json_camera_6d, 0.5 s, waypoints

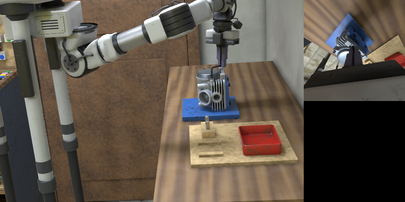R 253 -135 1824, 2 97 25, 82 13 -56, 4. Base. Camera 657, -8 -94 -32
{"arm": {"position": [0.253, -0.135, 1.824], "rotation": [0.578, -0.216, 0.787, 0.816, 0.132, -0.563], "gripper": 0.004}, "base": [0.000, 0.000, 0.000]}

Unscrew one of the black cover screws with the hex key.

{"arm": {"position": [0.231, -0.139, 1.832], "rotation": [0.310, -0.287, 0.906, 0.948, 0.026, -0.316], "gripper": 0.000}, "base": [0.000, 0.000, 0.000]}
